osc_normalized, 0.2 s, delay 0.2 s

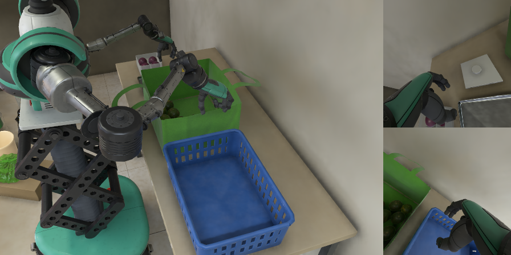R 487 -221 272, -1 -1 -100, 100 -1 -1, 58, tips 15 10 125, 24 83 125, 6 83 126, -10 41 66, -21 39 60. L 485 430 109, -5 -3 -100, -93 -36 6, 53, tips 14 -13 124, 24 -81 125, 6 -81 125, -10 -41 66, -21 -39 59. Base. Camera 146 -1065 990, 22 72 -66, 95 -30 0

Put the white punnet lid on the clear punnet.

[0.000, 0.000, 0.000, 0.000, 0.000, 0.000, -0.21, 0.000, 0.000, 0.000, 0.000, 0.000, 0.000, 0.000, 0.000, 0.000, 0.000, 0.000, 0.000, 0.000, 0.000, 0.000, 0.212, -0.162, -0.067, -0.003, -0.015, -0.174, -0.12, 0.000, 0.000, 0.000, 0.000, 0.000, 0.000, 0.000, 0.000, 0.000, 0.000, 0.000, 0.000, 0.000, 0.000, 0.000, 0.000, 0.000, 0.000]
